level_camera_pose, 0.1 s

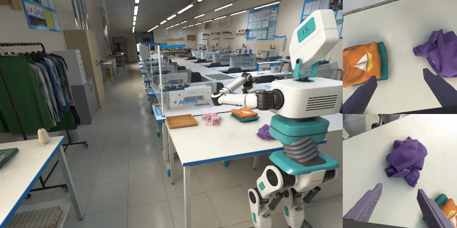R 900 563 1377, -49 87 -7, -77 -40 49, 77. L 628 514 1436, 35 90 27, 24 19 -95, 102. Base. Camera 743, -2 37 93, 100 5 0
R725641594451587493423460549077 L657628609535590527524519405102 B500500500

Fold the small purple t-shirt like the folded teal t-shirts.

R726644591448585489419456539074
